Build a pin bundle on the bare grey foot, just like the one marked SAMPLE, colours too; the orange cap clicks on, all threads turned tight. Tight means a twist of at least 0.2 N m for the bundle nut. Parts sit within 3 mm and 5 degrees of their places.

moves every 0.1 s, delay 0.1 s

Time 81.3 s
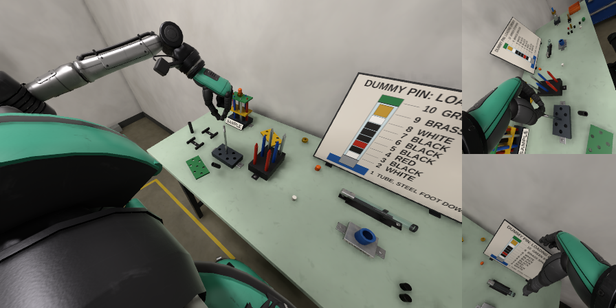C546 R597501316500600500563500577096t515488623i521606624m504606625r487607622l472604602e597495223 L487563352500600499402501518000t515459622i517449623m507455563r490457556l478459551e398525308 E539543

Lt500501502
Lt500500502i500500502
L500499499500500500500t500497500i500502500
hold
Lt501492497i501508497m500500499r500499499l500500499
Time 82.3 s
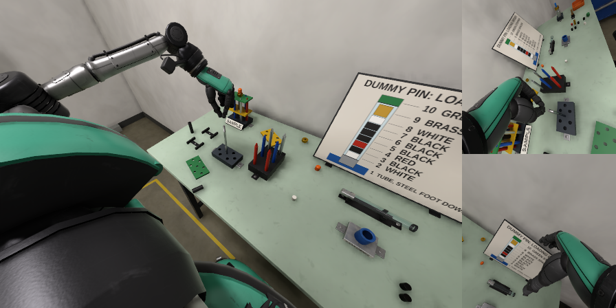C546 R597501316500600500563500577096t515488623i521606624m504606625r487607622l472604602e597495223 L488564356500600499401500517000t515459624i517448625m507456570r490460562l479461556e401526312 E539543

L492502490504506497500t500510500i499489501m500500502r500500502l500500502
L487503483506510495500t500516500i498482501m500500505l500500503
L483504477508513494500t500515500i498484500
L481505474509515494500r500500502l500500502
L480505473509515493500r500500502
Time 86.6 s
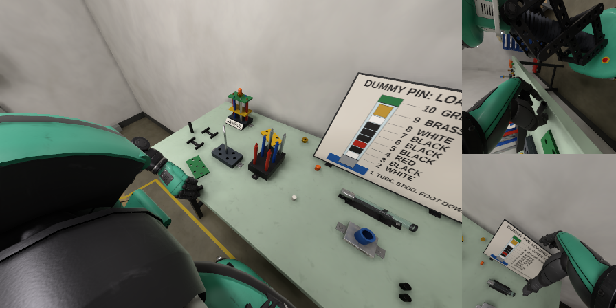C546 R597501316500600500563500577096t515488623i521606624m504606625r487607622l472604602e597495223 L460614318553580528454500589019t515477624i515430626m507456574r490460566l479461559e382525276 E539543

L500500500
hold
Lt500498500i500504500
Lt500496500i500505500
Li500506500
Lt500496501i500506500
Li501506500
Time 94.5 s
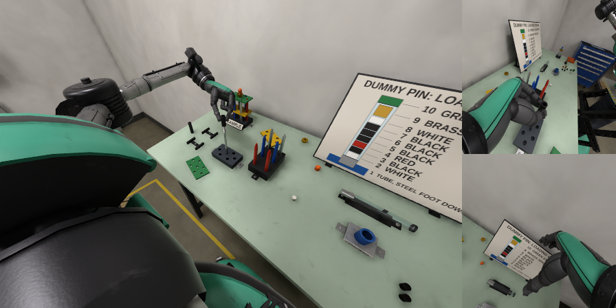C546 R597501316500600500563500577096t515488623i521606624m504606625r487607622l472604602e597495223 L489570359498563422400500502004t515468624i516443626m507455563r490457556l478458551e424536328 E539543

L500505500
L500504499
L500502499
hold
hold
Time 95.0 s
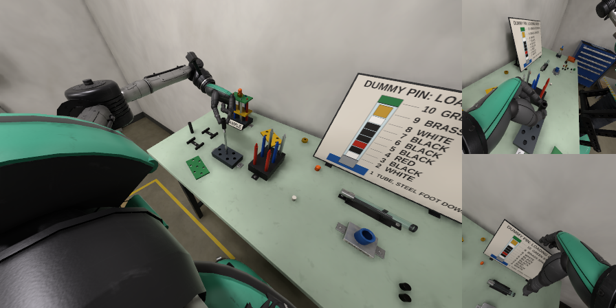C546 R597501316500600500563500577096t515488623i521606624m504606625r487607622l472604602e597495223 L489572359498563423400500502004t515468624i516443626m507455563r490457556l478458551e424536328 E539543

L500510500
L500521500
L500528500
L500531500
L500532500
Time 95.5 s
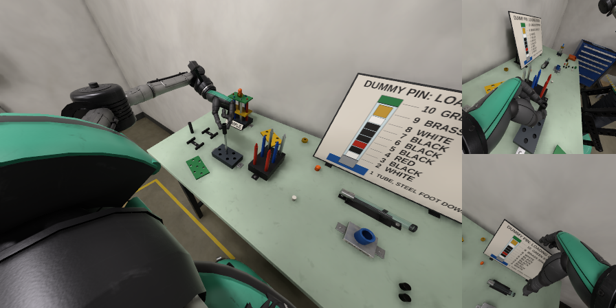C546 R597501316500600500563500577096t515488623i521606624m504606625r487607622l472604602e597495223 L489579359498563422400500502004t515468624i516443626m507455563r490457556l478458551e425538328 E539543

L500532500e508508502
L500532500e509508503
L500531500t502487496
L500528500t502488497i502510497
L500523500501500500500
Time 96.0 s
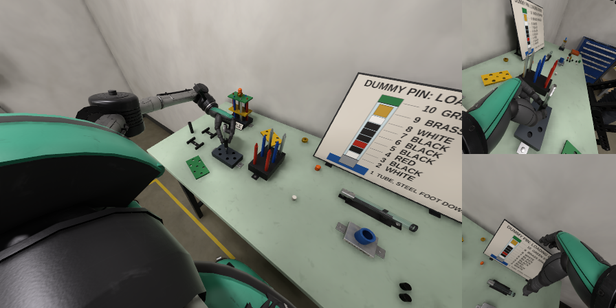C546 R597501316500600500563500577096t515488623i521606624m504606625r487607622l472604602e597495223 L489596359498563422400500502004t515468624i516443626m507455563r490457556l478458551e429543329 E539543

L500516500
L500511500t501489497
L500506500500500500500
L500502500
hold
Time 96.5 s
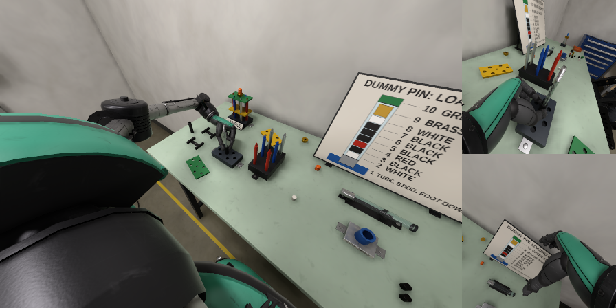C546 R597501316500600500563500577096t515488623i521606624m504606625r487607622l472604602e597495223 L489604359498563423400500502004t516467625i517442626m507455563r490457556l478458551e432547329 E539543

hold
Lt500495498i500506498
Lt501500500i500501500
Lt500501500i500499500
Lt500501500i500498500
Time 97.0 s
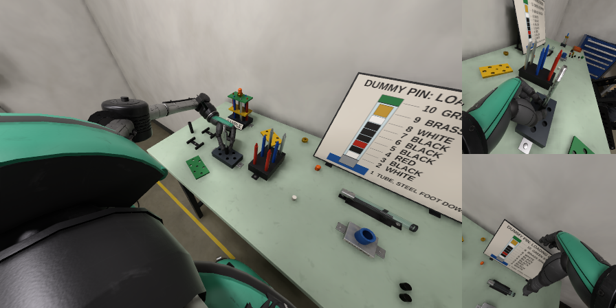C546 R597501316500600500563500577096t515488623i521606624m504606625r487607622l472604602e597495223 L489604359498563423400500502005t516468625i516442626m507455563r490457556l478458551e432547329 E539543

Lt500502500i500498500
Lt500502500i500497500
Lt500507500i499491499m500502503r500502504l501502502
Lt500505500i499492499m500502505l501503503
Lt500502499i499495499m500501508r500502507l500502506
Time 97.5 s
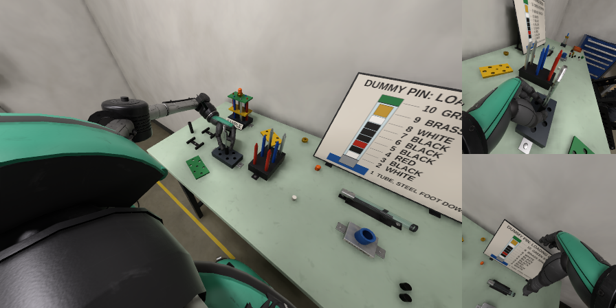C546 R597501316500600500563500577096t515488623i521606624m504606625r487607622l472604602e597495223 L489604359498563423400500502010t516472625i516438626m507456564r490458556l478459551e432547329 E539543

Ll500501504
Lt500499500m499500504r500500504
Lm499500502r500500502l501500502
Lm500500502r500500502
Lm500500502r500500502l501500502
hold
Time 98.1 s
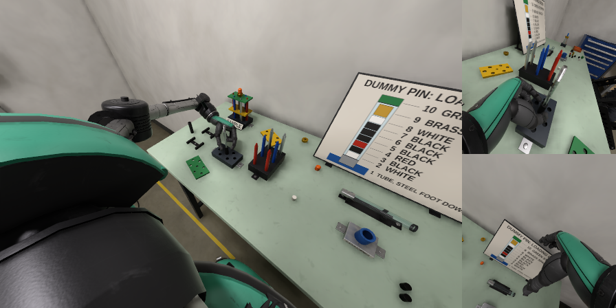C546 R597501316500600500563500577096t515488623i521606624m504606625r487607622l472604602e597495223 L489604359498563423400500502014t516474625i515432625m506457573r490460565l479461558e432547329 E539543

L500494500m500499501l500500501
L500485500m500499501
L500472500
L500460500
L500451500
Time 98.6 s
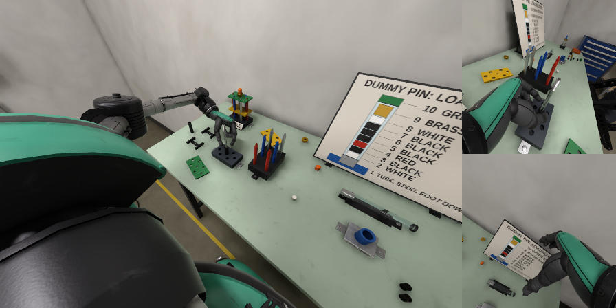C546 R597501316500600500563500577096t515488623i521606624m504606625r487607622l472604602e597495223 L489596359498563423400500502015t516474625i515432625m506456574r490459566l479461559e430545329 E539543

L499448499e487481498
L499449499e490481499
L500452500
L500459500
L500469500
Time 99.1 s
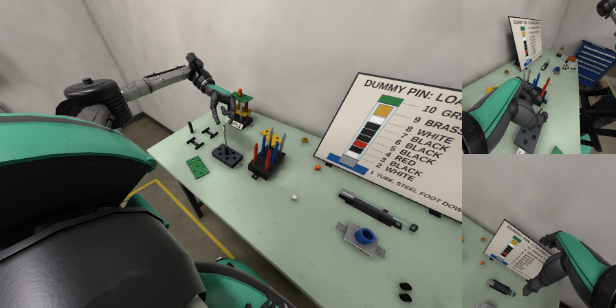C546 R597501316500600500563500577096t515488623i521606624m504606625r487607622l472604602e597495223 L489570359498564423400500502015t516474625i515432625m506456574r490459566l479461559e424536328 E539543

L500482499
L500492499
L500498500
hold
hold
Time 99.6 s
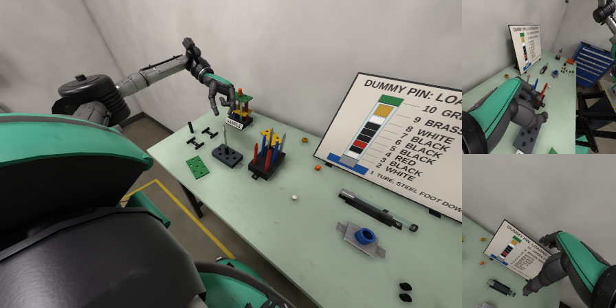C546 R597501316500600500563500577096t515488623i521606624m504606625r487607622l472604602e597495223 L489563359498563423400500502015t516474625i515432625m506456574r490459566l479461559e423534328 E539543

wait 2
Lt499504500i500495501m500500504
Lt499515502i500484502m499495523
Lt499528501i503472501m497472544
Lt500532498i506472498m497445544
Lt501524496i508481497m501445526
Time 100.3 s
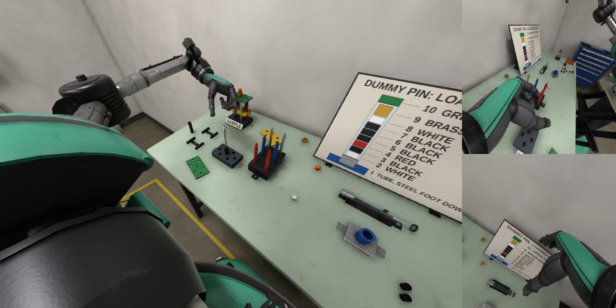C546 R597501316500600500563500577096t515488623i521606624m504606625r487607622l472604602e597495223 L489563359498563423400500502066t515499626i518406627m503431618r490459566l479461559e423534328 E539543

Li506488497m503464507
Lt500505499i503494499m503485500
Lt500502500
hold
hold
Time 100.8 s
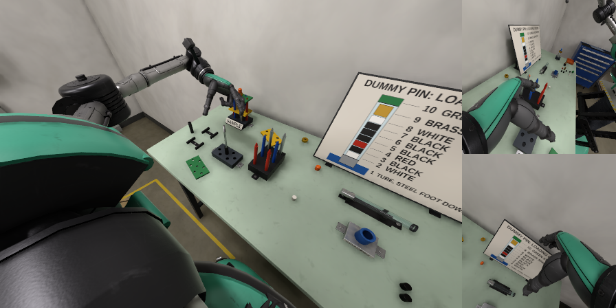C546 R597501316500600500563500577096t515488623i521606624m504606625r487607622l472604602e597495223 L489563359498563423400500502096t515512623i524394624m506394625r490459566l479461559e423534328 E539543

L507499503504499501500t500497501i500503501m500503500
L515499508508497501500t500492501i500508501m500508500
L525498512512495502500t500489501i500511501m500512500
L532497515515494503500t500488500i500512500m500512500
L536497517518493503500t500488500i500511500m500512500
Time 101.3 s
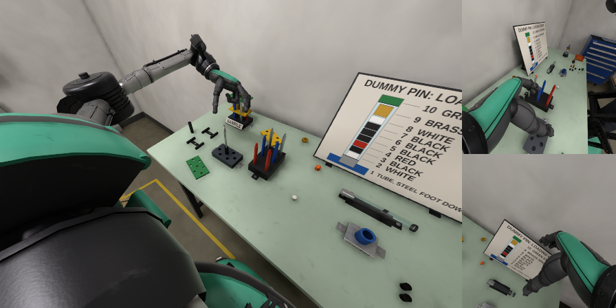C546 R597501316500600500563500577096t515488623i521606624m504606625r487607622l472604602e597495223 L497563363500573431400497497084t515503624i524404626m506404625r490459566l479461559e425533329 E539543

L536497518519492503500t500488500i500511500m500512500e511491505
L536498518519492503500t500488500i500512500m500512500e512492505
L537498517519493503500t500494500i500502500m500502500e514493505
L537499517519493503500t500499500i500501500m500501500e515493505
L537498518519492503500t500501500i500501500m500501500
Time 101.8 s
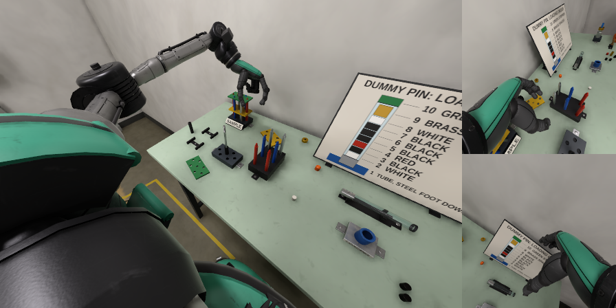C546 R597501316500600500563500577096t515488623i521606624m504606625r487607622l472604602e597495223 L516563374503591459402495483055t515488624i524418626m506418625r490459566l479461559e433530332 E539543

L537498517519492502500t500493499i500506499m500506499r500500499l500500499
L537500516519493502500t500498500i500501500m500502500r500500501l501500500
L534504516517493503500t500496500i500502500m500502500r500501500
L530511514515494503500t500501500r500500501l500500501
L522523510512496502500i500501500
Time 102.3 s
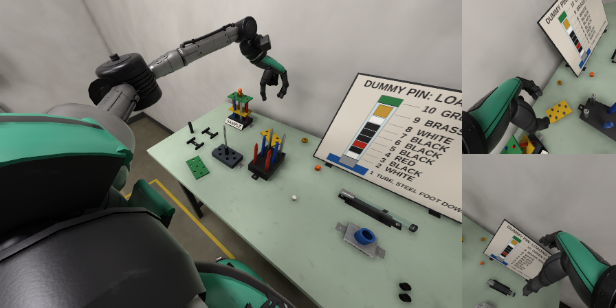C546 R597501316500600500563500577096t515488623i521606624m504606625r487607622l472604602e597495223 L535565384501599490405498469049t515485624i524421625m506421625r490460566l479461559e443527334 E539543

L514536507508497501500e506508501
L506548504504498500500e501513500
L502554501e500518499
L500555500e502519499
L500552500
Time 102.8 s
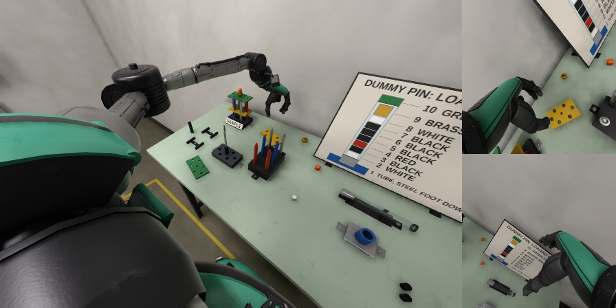C546 R597501316500600500563500577096t515488623i521606624m504606625r487607622l472604602e597495223 L540587386500600499406500465049t515485624i524421625m506422625r490460566l478461560e447532334 E539543

L499541500
L499528500
L499514500
L500504499
hold
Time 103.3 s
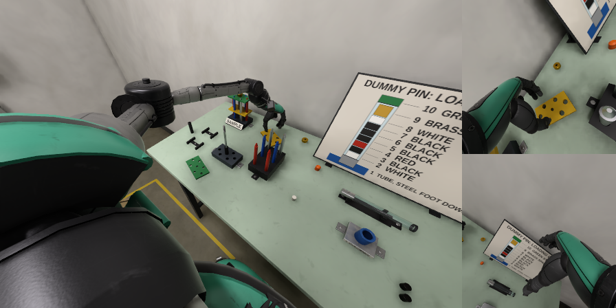C546 R597501316500600500563500577096t515488623i521606624m504606625r487607622l472604602e597495223 L540603386500600500406500466049t515485624i524421625m506422625r490460566l478461560e448539334 E539543

hold
hold
L501506498502499500500
L501513496504498499500
L500518497
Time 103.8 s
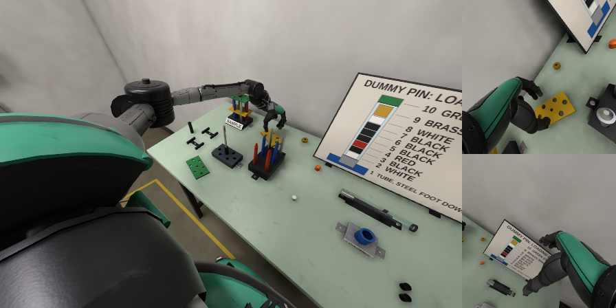C546 R597501316500600500563500577096t515488623i521606624m504606625r487607622l472604602e597495223 L540605386500600502406501465049t515485624i524421625m506422625r490460566l478461560e448539334 E539543

L500519499501499500500
L500517500
L500512500
L500506500
hold
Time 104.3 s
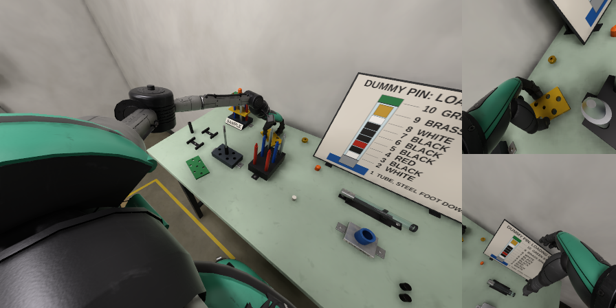C546 R597501316500600500563500577096t515488623i521606624m504606625r487607622l472604602e597495223 L540613385500600503407501463049t515485624i524421625m506422625r490460566l478461560e449543333 E539543

hold
Lt500500501
hold
hold
L499501500
L499502500t500499500
L500502500
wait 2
Lt500497500i500503500m500503500
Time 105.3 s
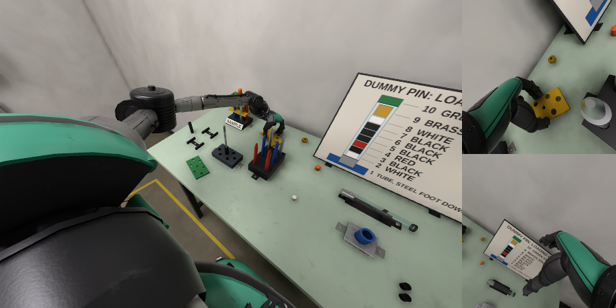C546 R597501316500600500563500577096t515488623i521606624m504606625r487607622l472604602e597495223 L540613386500600503407501463049t515485625i524421625m506422625r490460566l478461560e449543333 E539543

Lt500495500i500505500m500505500
Li500505500m500505500
Lt500495500i500505500m500501500
Lt500495500i500505500
Lt500495500i500505500
Lt500494500i500500499
Lt500495499i500503499m500502499
Lt501487497i499507498m500506498r500500498l501499498
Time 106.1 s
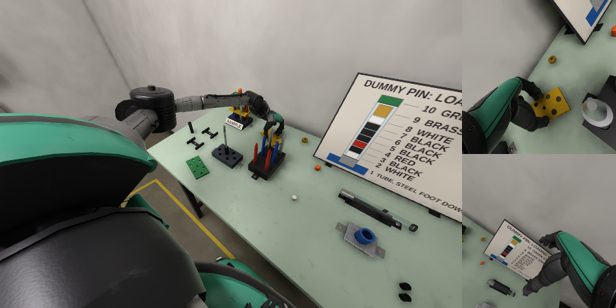C546 R597501316500600500563500577096t515488623i521606624m504606625r487607622l472604602e597495224 L541613386500600503407501463042t515482625i524427625m506424625r490459566l478461559e449543333 E539543

Lt502479495i499512498m500510497r500500497
Lt502476495i499513498m500512497l501500497
Lr500500497l501500497
Lr500500497
Lt502476494m499511497r500500497l500500498
Lr500500497l500500498
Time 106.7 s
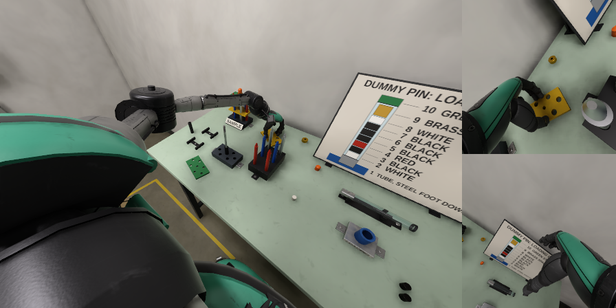C546 R597501316500600500563500577096t515488623i521606624m504606625r487607622l472604602e597495223 L541613386501600503407502463042t515482625i524427626m507424625r490460562l479460556e449543333 E539543

hold
Lr500499497l500499498
hold
hold
Lr500499498l500499498
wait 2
L499500500r499499499
L499497500
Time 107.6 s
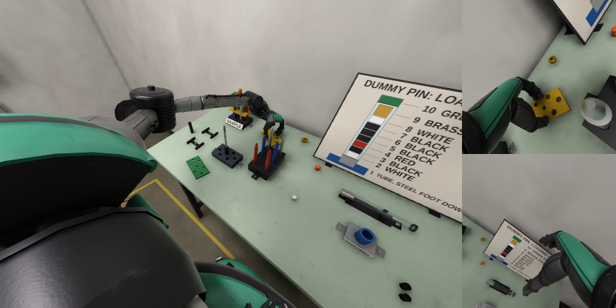C546 R597501316500600500563500577096t515488623i521606624m504606625r487607622l472604602e597495223 L541613386501600504407502463042t514482625i524427626m507424625r490458556l478459551e449543333 E539543

L500493500
L501486500e498491501
L500474499
L500462499
L500453499
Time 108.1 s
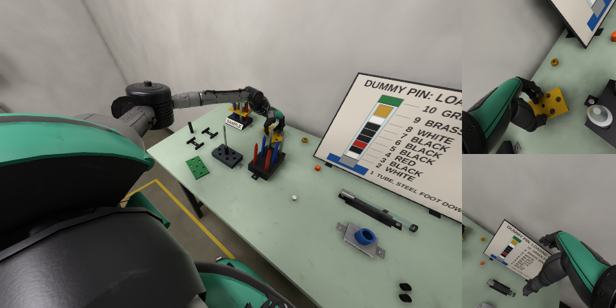C546 R597501316500600500563500577096t515488623i521606624m504606625r487607622l472604602e597495223 L540607385500600503407502463033t512477624i525424626m506435622r489458556l478459551e447540334 E539543

L500448500
L500446500e496480501
L499447499e497479501
L495450497500499500500
L489458494499498500500
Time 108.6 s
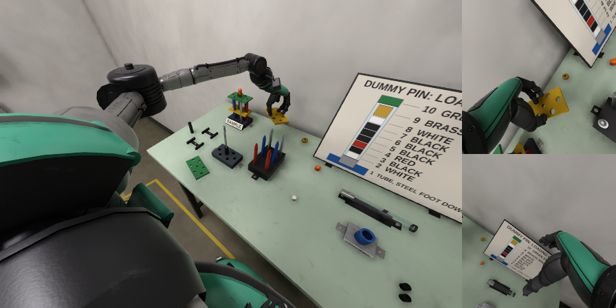C546 R597501316500600500563500577096t515488623i521606624m504606625r487607622l472604602e597495223 L540581386501600504407502463032t512477623i525423626m506435622r489458556l478459551e444530334 E539543

L478470488499494500500
L467483482499491500500
L458493478499490500500
L454497476499489500500
L452499475499488500500
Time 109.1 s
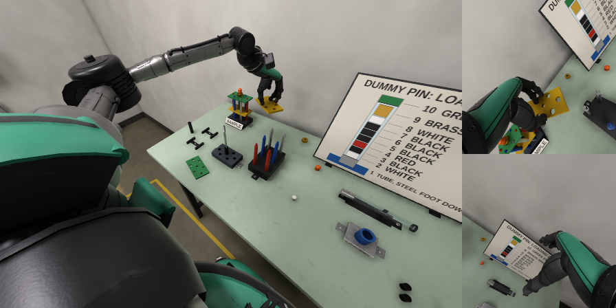C546 R597501316500600500563500577096t515488623i521606624m504606625r487607622l472604602e597495223 L527567379500600503412502453032t512477623i525423626m506435622r489458556l478459551e429526330 E539543

L452500475498487500500
L452501475498487501500
L453501475498488501500
L454501476499489500500
L458501478499490500500
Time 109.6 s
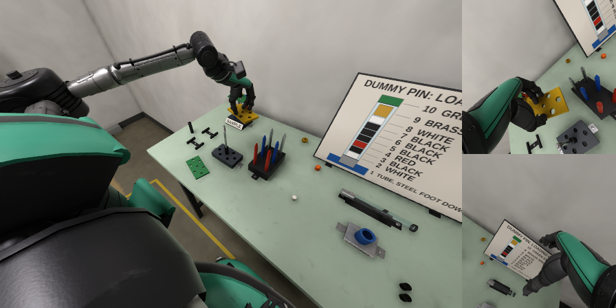C546 R597501316500600500563500577096t515488623i521606624m504606625r487607622l472604602e597495223 L499567364500600501427501432032t512477623i525423626m506435622r489458556l478459551e401527312 E539543

L471504484498492501500
L484508491
L494507497499499501500
hold
hold
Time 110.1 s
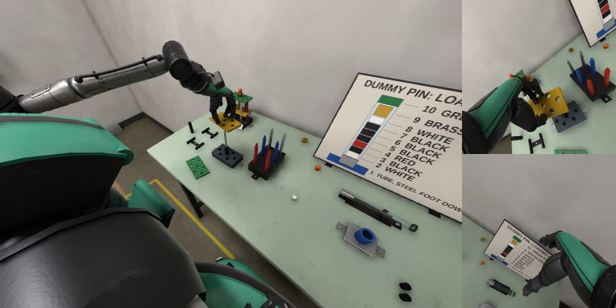C546 R597501316500600500563500577096t515488623i521606624m504606625r487607622l472604602e597495223 L488569359500600500433500426032t512477623i525423626m506435622r489458556l478459551e395527305 E539543

hold
hold
L500499498501497499500e499503500
L499499497501494499500e498504498
L498499496502493499500
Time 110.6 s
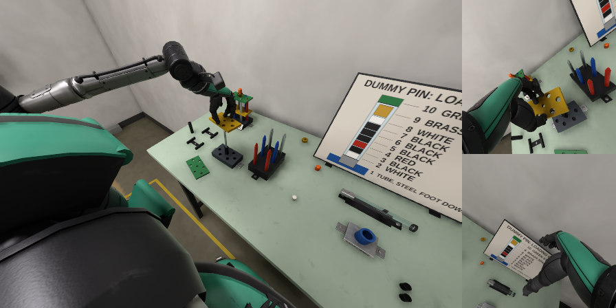C546 R597501316500600500563500577096t515488623i521606624m504606625r487607622l472604602e597495223 L488569358500600501435501424032t512477623i525423626m506435622r489458556l478459551e394528304 E539543

L498499495502492500500
L499499495501493500500
L499499496501494500500
hold
L500499499500498500500
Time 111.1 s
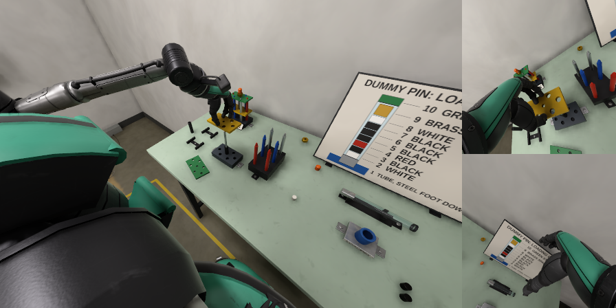C546 R597500316500600500563500577096t515488623i521606624m504606625r487607622l472604602e597495223 L487569357501600503445503417032t512477623i525423626m506435622r489458556l478459551e394528304 E539543

hold
hold
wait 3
L500501499500500501500
L500503499
L500504499
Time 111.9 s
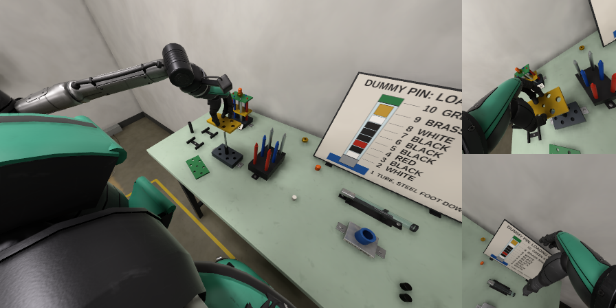C546 R597500316500600500563500577096t515488623i521606624m504606625r487607622l472604602e597495223 L487569356500600503446503416032t512477623i525423626m506435622r489458556l478459551e394528304 E539543

L500504500
L500504500
L500504500
L500504499
L500504499
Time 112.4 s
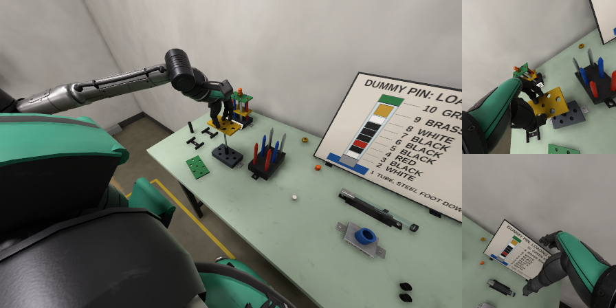C546 R597500316500600500563500577096t515488623i521606624m504606625r487607622l472604602e597495223 L487571356500600503446503416032t512476623i525423626m506435622r489458556l478459551e394528304 E539543

L500503499
hold
hold
L500508500
L500517500
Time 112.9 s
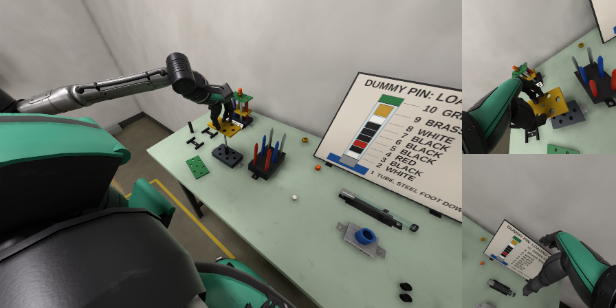C546 R597500316500600500563500577096t515488623i521606624m504606625r487607622l472604602e597495223 L487573356500600503446503416032t512476623i525423626m506435622r489458556l478459551e394528304 E539543

L500524500
L500526500
L500528499
L500527499
L500524500
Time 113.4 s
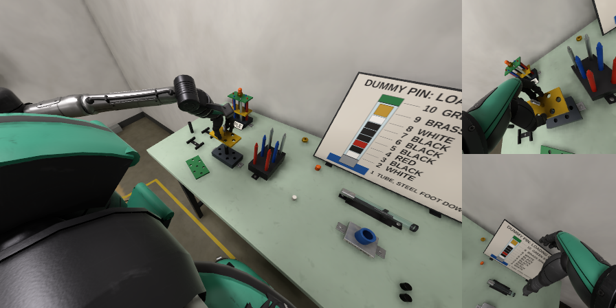C546 R597500316500600500563500577096t515488623i521606624m504606625r487607622l472604602e597495223 L487585356499600503446502416032t512476623i525423626m506435622r489458556l478459551e394528304 E539543

L500520500
L500514500
L500509499
L500504499
hold
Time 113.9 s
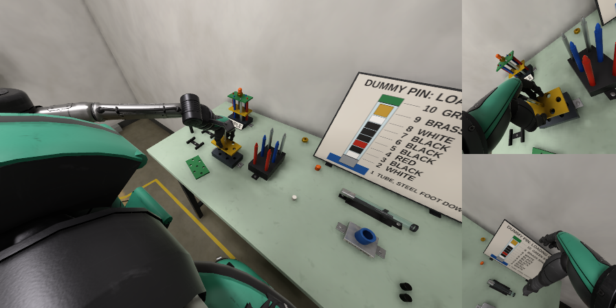C546 R597500316500600500563500577096t515488623i521606624m504606625r487607622l472604602e597495223 L487595356500600503446503416032t512476623i525423626m506435622r489458556l478459551e395529306 E539543

hold
L500499500
hold
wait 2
Lt504484497i497515497m500499501
Lt503493499i498509498m500494502r500500503l500500502
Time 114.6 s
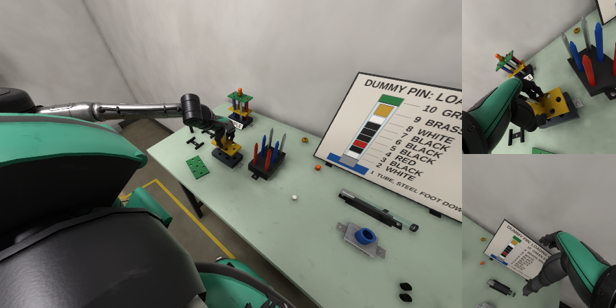C546 R597500316500600500563500577096t515488623i521606624m504606625r487607622l472604602e597495223 L487595356499600503446502416032t512476623i525423626m506435622r489458556l478459551e396529306 E539543

Lt503505501i498500499m500487503r500501504l501501503
Lt502511501i499496499m500485502r501502508l501502507
Lt502512500i499495499r500501504l500501504
Lt500508500r500500502
Li500498500r500500502l500500502
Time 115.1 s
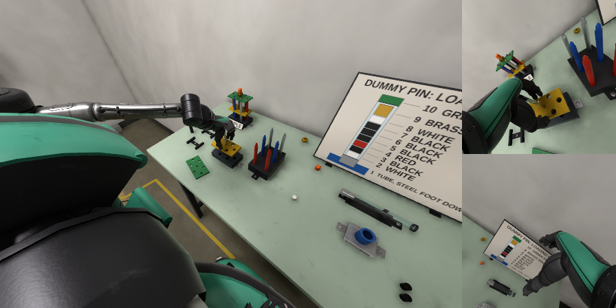C546 R597500316500600500563500577096t515488623i521606624m504606625r487607622l472604602e597495223 L488595356500600503446502416050t515485625i524420625m506420625r490459563l479460557e396529306 E539543

hold
hold
Lt500499500r500500502l501500501
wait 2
L499490499
L499478499
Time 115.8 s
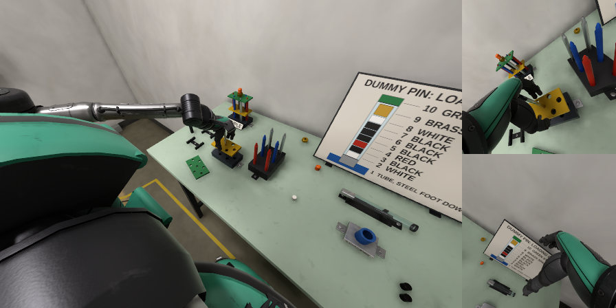C546 R597500316500600500563500577096t515488623i521606624m504606625r487607622l472604602e597495223 L487594356499600503446502416054t515488624i524418625m506419625r490459566l479461559e395528305 E539543

L499464499
L500453499
L500449500
L500451500
L500461500
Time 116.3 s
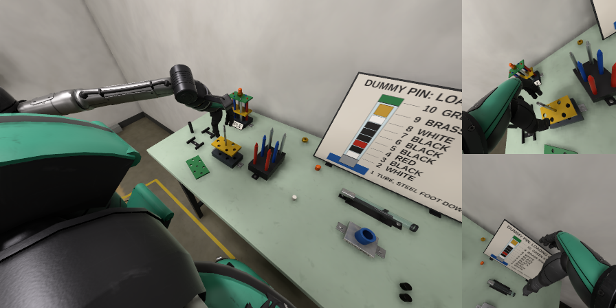C546 R597500316500600500563500577096t515488623i521606624m504606625r487607622l472604602e597495223 L487573356500600504446503416054t515487624i524418625m506419625r490459566l479461559e394527304 E539543

L500473500
L500486500
hold
hold
hold
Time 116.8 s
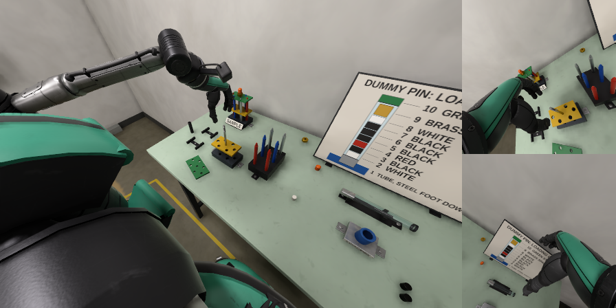C546 R597500316500600500563500577096t515488623i521606624m504606625r487607622l472604602e597495223 L487563356500600503446503416054t515487624i524418625m506419625r490459566l479461559e394527304 E539543

hold
hold
L500501500
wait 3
Lt500501500i500499500m500501500
Lt500506501i498493501m500510497
Lt500515501i495487501m499529479
Lt500519499i493481499m500535461
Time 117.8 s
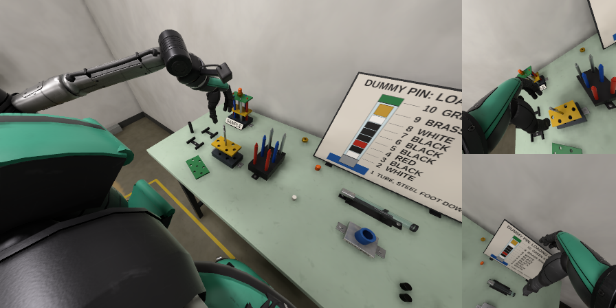C546 R597500316500600500563500577096t515488623i521606624m504606625r487607622l472604602e597495223 L487563356500600503446503416055t515489625i523416626m506421625r490459566l479461559e394527304 E539543

Lt500518497i494483497m501524457
Lt500511498m501509471
Lm500501489
Lm500501495
hold
